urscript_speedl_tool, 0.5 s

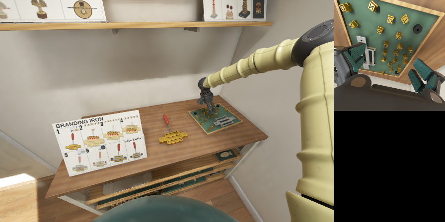R 328 553 710, 33 94 10, -30 0 96, 112. Base. Camera 665, 0 64 77, 100 0 0

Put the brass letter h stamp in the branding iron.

speedl(in_tool([0.020, 0.005, -0.007, 0.00, 0.00, 0.00]), a=5)
rq_move(0)
set_base([0.000, 0.000, 0.000])
